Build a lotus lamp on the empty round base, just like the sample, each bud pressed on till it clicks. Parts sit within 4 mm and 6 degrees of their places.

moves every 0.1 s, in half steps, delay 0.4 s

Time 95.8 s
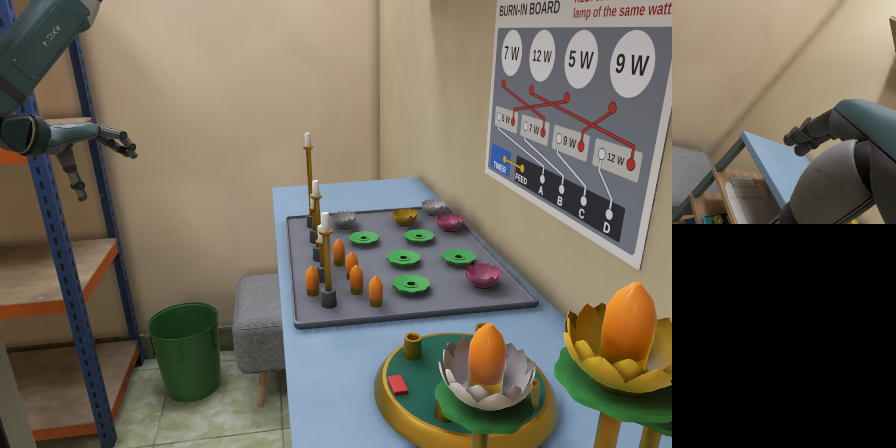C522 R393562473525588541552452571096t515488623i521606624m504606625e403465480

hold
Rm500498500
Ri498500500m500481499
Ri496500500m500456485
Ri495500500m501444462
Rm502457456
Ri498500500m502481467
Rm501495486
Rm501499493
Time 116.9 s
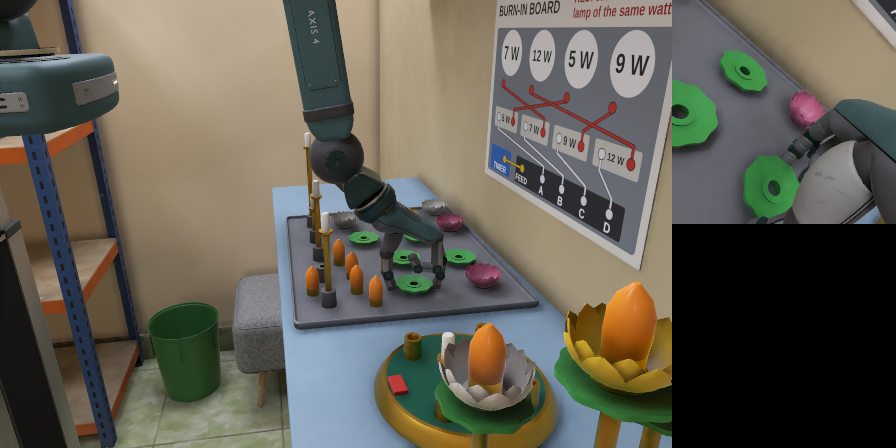C522 R528597423500600501600500501034t515513624i514581626m507544574e479459418

hold
R499500498i501494499m500500497
R498480489m500500497
R498458475500504500500
R497448447500512500500t500506499i500495500m500500497
R498446420500518500500
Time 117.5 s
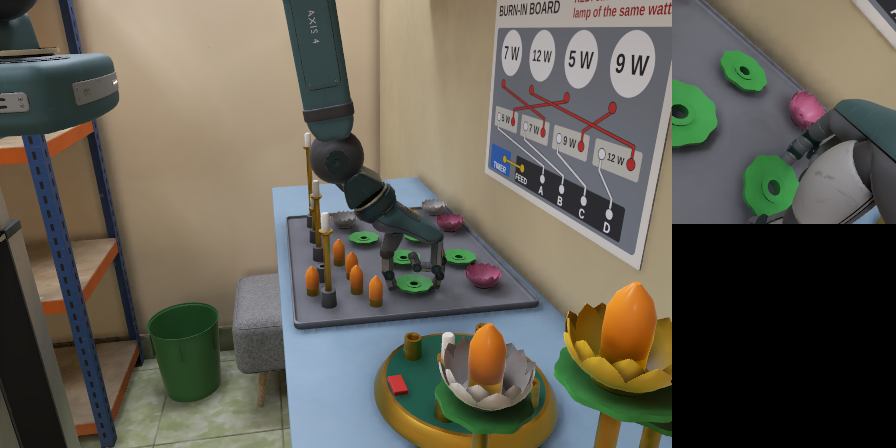C522 R528597422500600501600500501033t515514625i515580626m507544571e479458417

R498450406500520500500
R497456400499520503500i501494500m500500498
R496458398498520501500
R495460393498522501500
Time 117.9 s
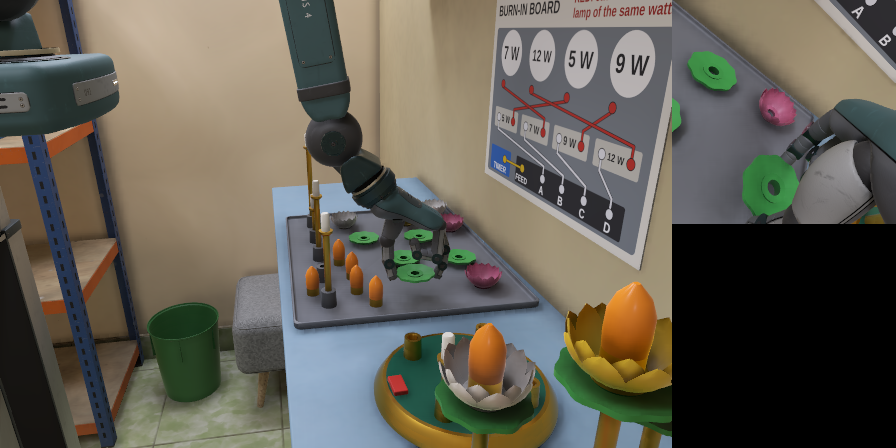C522 R528585409500600501600500491032t515514624i515580625m507544568e475449411

R496464391500522500500
R495466393500520500500
R495466393498520501500
R496468391498520501500
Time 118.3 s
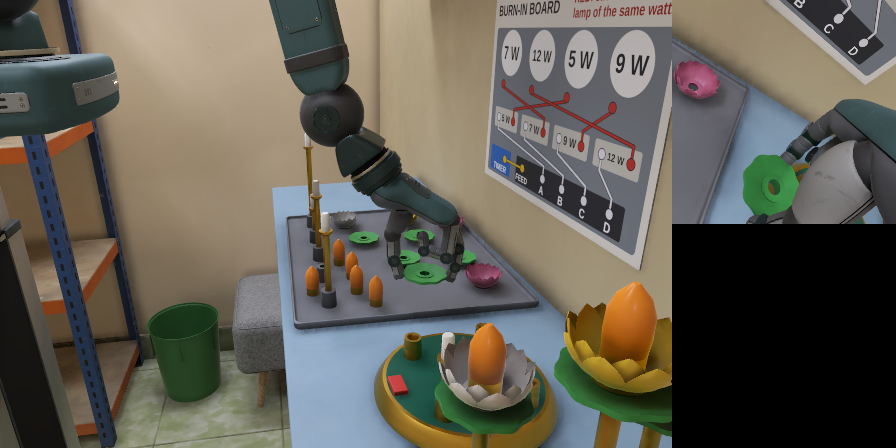C522 R527576387500600500597500475033t515514624i515580626m507544566e469441399

R494470392500520500500
R495476396500518500500
R495484412498514501500
R496494436500510500500
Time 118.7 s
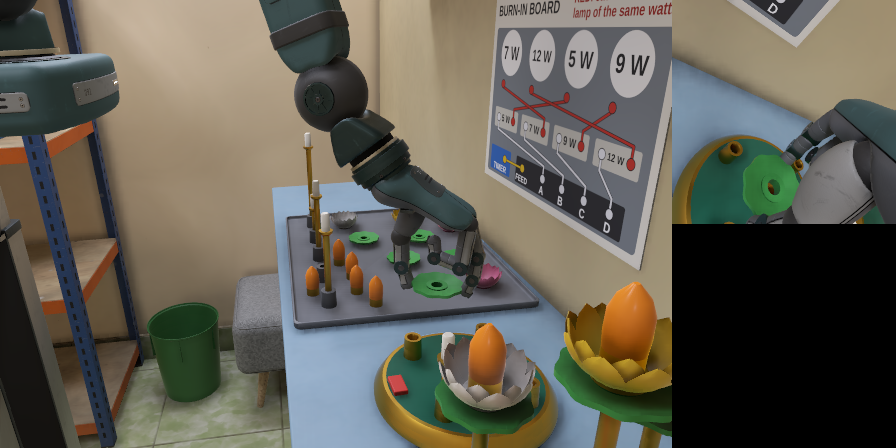C522 R527570367499600500593501462033t515514624i516580626m507544566e464437389

R496502464499506498500
R497508488
hold
hold
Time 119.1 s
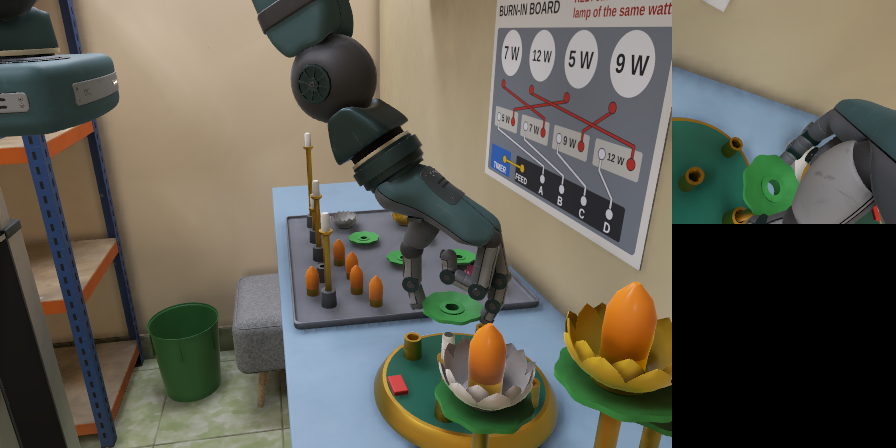C522 R526566348499600500587501452033t515514624i516580626m507544566e460437381

hold
hold
R496502501
R492506503
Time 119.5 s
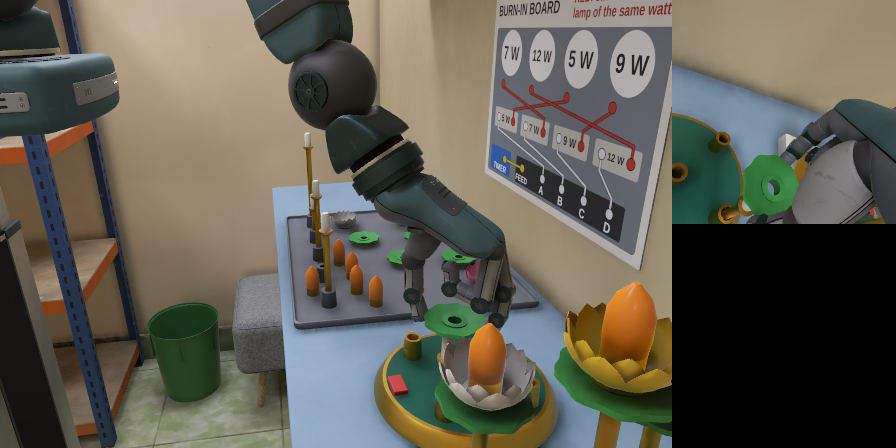C522 R526567348500600500587500451033t515514624i516580626m507544566e460438380

R492508503
R496510501
R500510500
R500510500
R500510500
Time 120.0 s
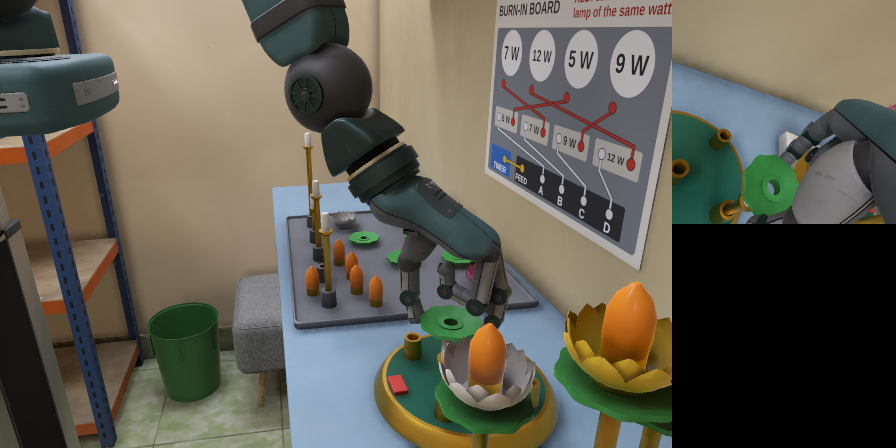C522 R525568348500600500587500451033t515514624i516580626m507544566e460439380

R500510500
R500510500
R500510500
R500510500
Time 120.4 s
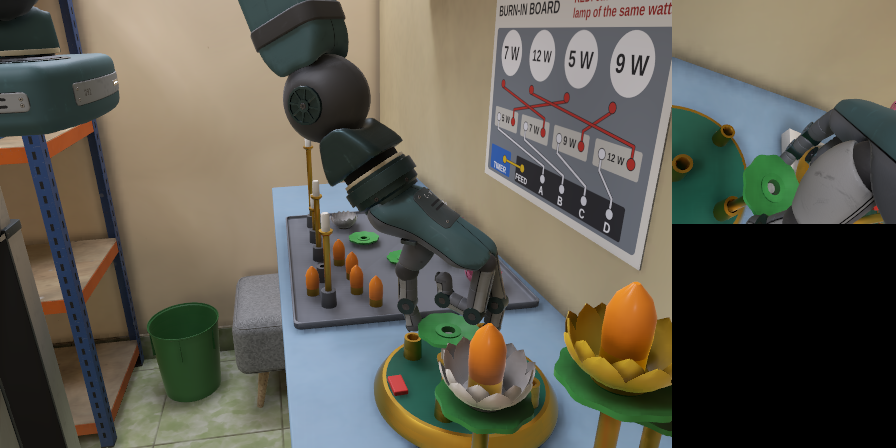C522 R525571348500600500587500451033t515514624i516580626m507544566e461440379

R500510500
R500510500
R500512500
R500510500
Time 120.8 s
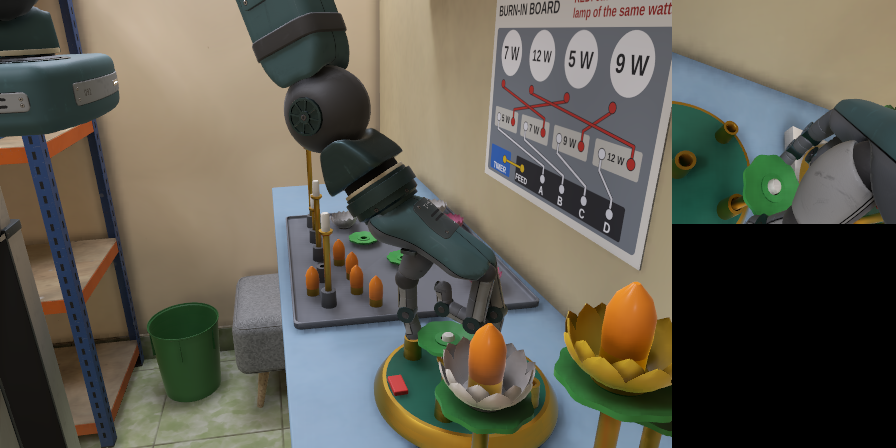C522 R525573348500600500587500451033t515514624i516580626m507544566e462442379

hold
hold
R500498500t501504500i500495500
Rt500502500i500498500
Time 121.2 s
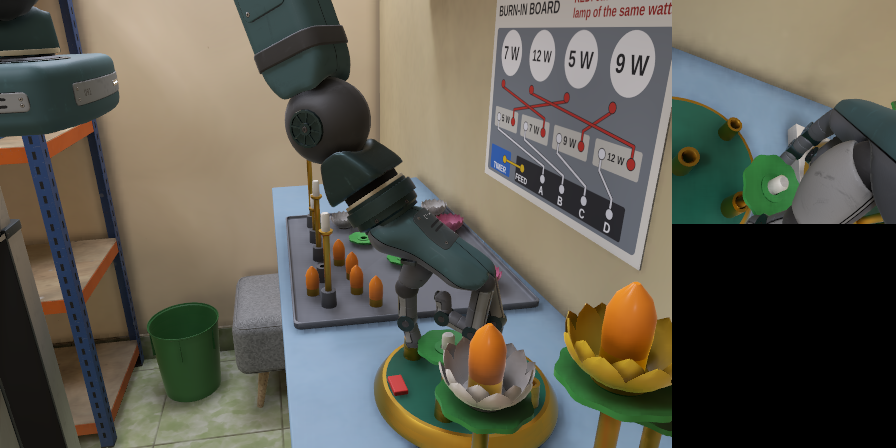C522 R525575348500600500587500451032t515514624i516580626m507544566e463444379

R500496500t500499500i500501500
Rt500497500i500503500
R501490509t500495500i500505500
R504484524500496500500t500489500i500510500m500500503
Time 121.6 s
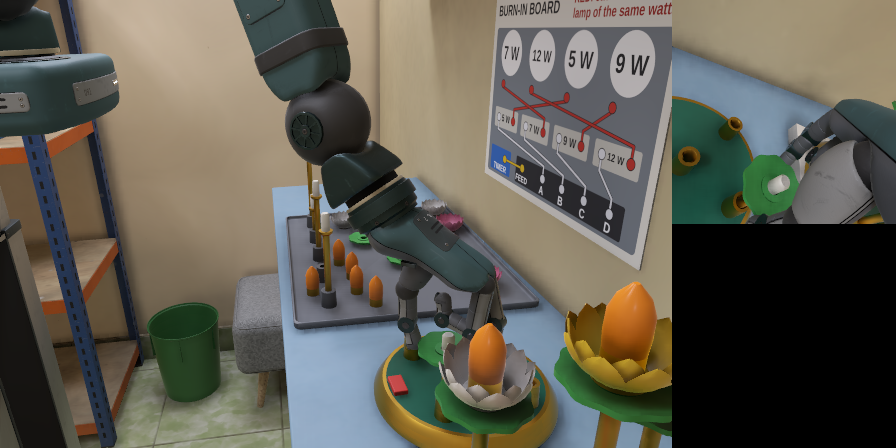C522 R525575348500600500587500451033t516513624i515580626m507544566e463444379

R503486553500490500500t500492500i500508500m500500506
R500492581500486500500
R497496598500482500500m500500505
R492502605501480502500
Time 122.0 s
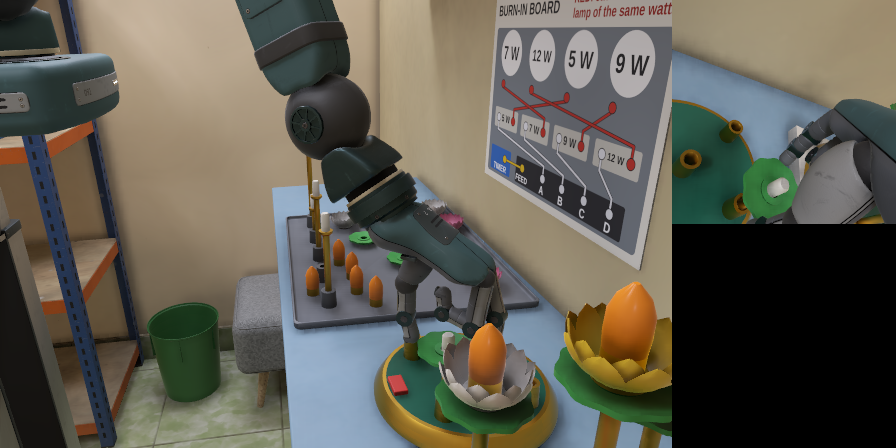C522 R525573350500600500588500452041t515508624i515586626m507544567e463442380

R492504608501480502500
R490504609500480500500
R491506611500478500500
R489506612500478500500
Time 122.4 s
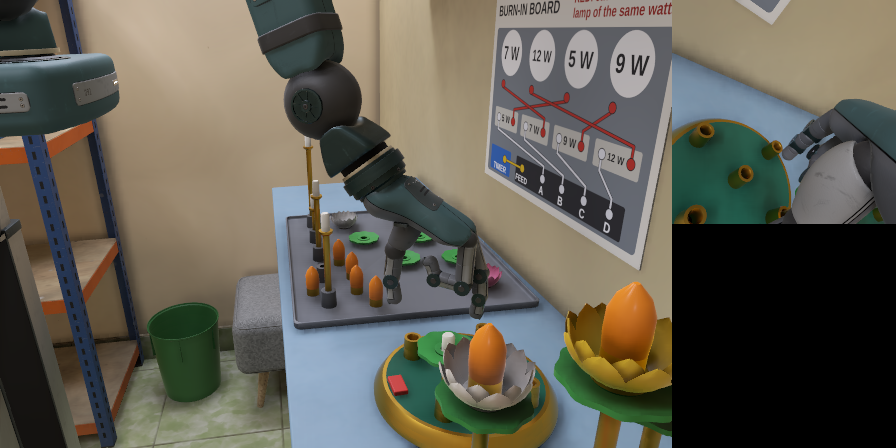C522 R524572370500600499593500464049t515503624i515590626m507544573e464438389

R488508610502478499500
R488508610503478501500
R486510611501476502500
R486510611500476500500
